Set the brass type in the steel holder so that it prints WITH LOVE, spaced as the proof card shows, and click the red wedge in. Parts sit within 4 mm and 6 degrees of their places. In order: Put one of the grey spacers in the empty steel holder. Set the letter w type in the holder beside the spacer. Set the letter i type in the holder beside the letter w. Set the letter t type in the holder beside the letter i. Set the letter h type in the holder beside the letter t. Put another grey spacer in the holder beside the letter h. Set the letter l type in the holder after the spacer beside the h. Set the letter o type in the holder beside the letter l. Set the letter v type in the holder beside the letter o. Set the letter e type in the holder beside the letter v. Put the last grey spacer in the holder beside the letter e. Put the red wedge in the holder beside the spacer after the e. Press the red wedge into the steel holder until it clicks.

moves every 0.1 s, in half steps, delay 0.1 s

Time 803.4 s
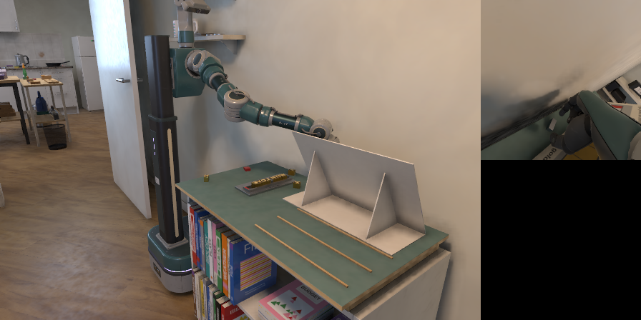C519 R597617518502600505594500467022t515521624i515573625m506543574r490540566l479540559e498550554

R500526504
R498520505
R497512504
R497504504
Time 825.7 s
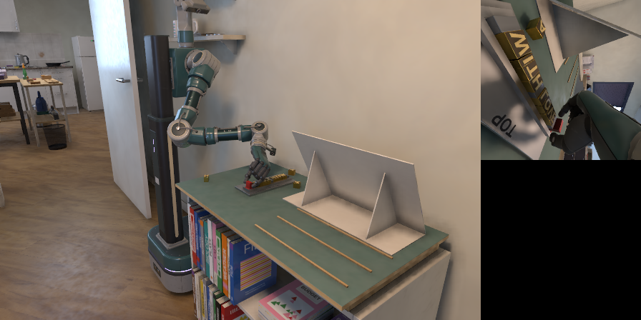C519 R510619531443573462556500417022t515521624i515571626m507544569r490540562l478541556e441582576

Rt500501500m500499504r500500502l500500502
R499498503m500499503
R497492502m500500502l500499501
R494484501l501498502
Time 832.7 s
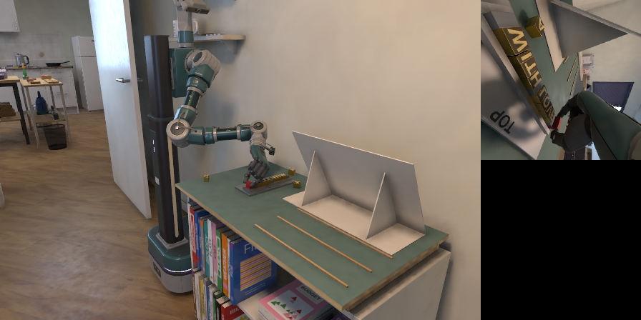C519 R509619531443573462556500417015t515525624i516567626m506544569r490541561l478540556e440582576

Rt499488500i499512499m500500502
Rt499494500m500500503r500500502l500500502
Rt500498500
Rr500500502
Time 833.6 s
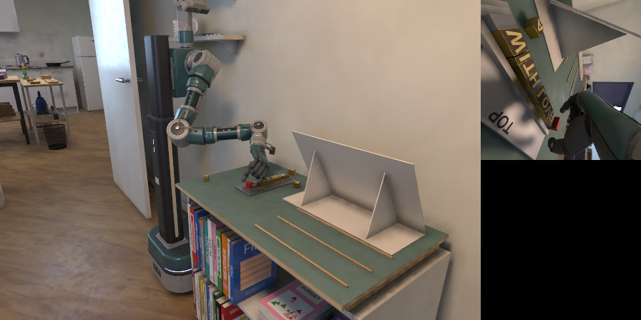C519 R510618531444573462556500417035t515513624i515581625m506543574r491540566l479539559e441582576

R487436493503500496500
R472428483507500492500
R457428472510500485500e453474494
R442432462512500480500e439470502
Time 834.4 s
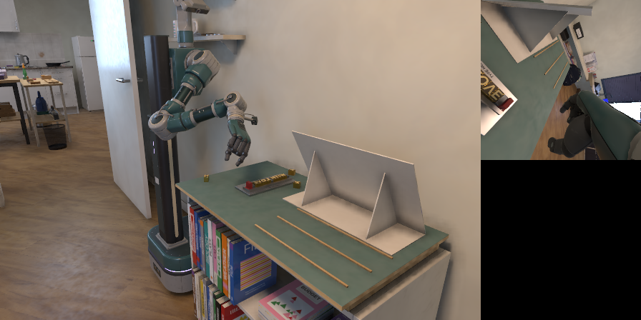C519 R493592520460588474556501417035t515513624i515581625m506543574r491540566l479539559e425573576

R465470478505500493500
R481482487503500496500e497502506
hold
hold
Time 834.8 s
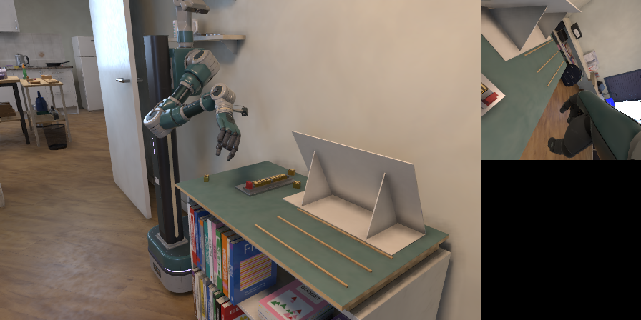C519 R487586515466591477556500417035t515513624i515581625m506543574r491540566l479539559e420571578

R499500503
hold
hold
hold
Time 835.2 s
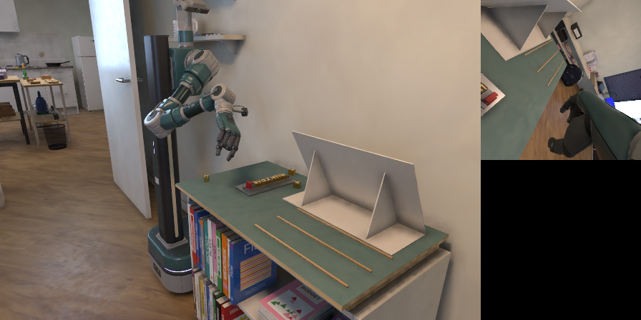C519 R487586515465591477556500417035t515513624i515581625m506543574r491540566l479539559e420572578

hold
hold
hold
hold
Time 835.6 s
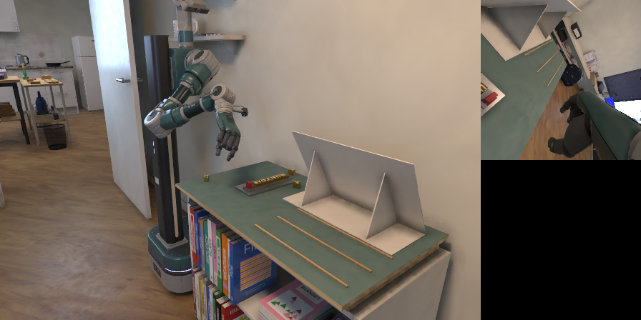C519 R487586515465591477556500417035t515513624i515581625m506543574r491540566l479539559e420572578

done
